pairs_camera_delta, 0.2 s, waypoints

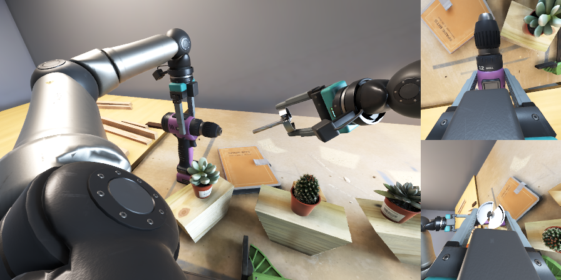R 182 -49 431, -31 5 95, 45 89 10, 60. L -71 -45 576, 5 87 49, -36 48 -80, 59. Camera 477, 0 -86 -52

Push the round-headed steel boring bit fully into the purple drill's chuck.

R: position x=-35 y=+22 z=+7 rotation rx=+2.8 ry=-3.9 rz=+16.8 grip=-10 | L: position x=+1 y=-1 z=+2 rotation rx=+0.6 ry=+12.2 rz=+6.9 grip=-10
